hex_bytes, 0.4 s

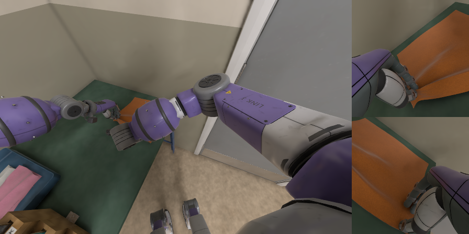R -128 524 263, 1 100 1, 39 -1 92, 21, tips 14 20 125, 21 58 125, 4 53 125, -12 54 122. L -311 497 349, 0 100 2, -39 2 -92, 0, tips 16 -44 122, 23 -56 125, 4 -53 124, -12 -50 122. Base. Head -15 55. Camera 540, 0 82 58, 100 0 0

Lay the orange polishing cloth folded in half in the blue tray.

80181F8027E58197F9FFF8008008008007A68038007C68027FF7BE802800800800800800800FFF800800800800800800800800800800800800800800800800800
